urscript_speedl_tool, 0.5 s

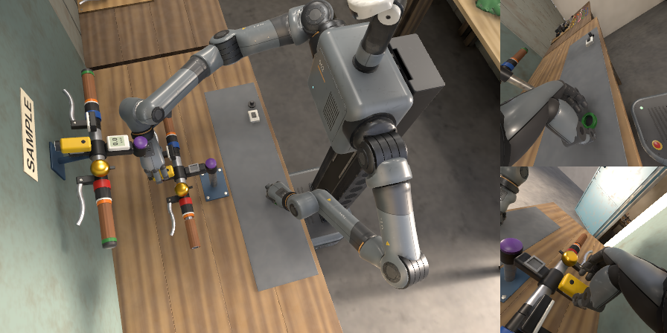R -248 1121 488, 0 100 0, 29 0 -96, 36, tips 17 20 124, 26 73 124, 6 73 125, -13 40 67. L 149 1330 467, 0 100 0, 63 0 -78, 43, tips 17 -17 124, 26 -77 125, 6 -77 124, -13 -40 67. Base. Camera 2210, 3 91 41, 100 -3 0

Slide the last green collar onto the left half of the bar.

speedl(in_tool([0.000, 0.000, 0.000, 0.00, 0.00, 0.00]), a=5) # right
rq_move(159) # right
set_thumb([0.000, 0.000, 0.000]) # right
set_index([0.000, 0.000, 0.000]) # right
set_middle([0.000, 0.000, 0.000]) # right
set_ring([0.000, 0.000, 0.000]) # right
speedl(in_tool([0.000, 0.000, 0.020, 0.00, 0.00, 0.00]), a=5) # left
rq_move(191) # left
set_thumb([0.000, -0.012, 0.000]) # left
set_index([0.000, 0.010, 0.001]) # left
set_middle([0.000, 0.009, 0.000]) # left
set_ring([0.000, 0.000, 0.000]) # left
set_base([0.000, 0.000, 0.000])
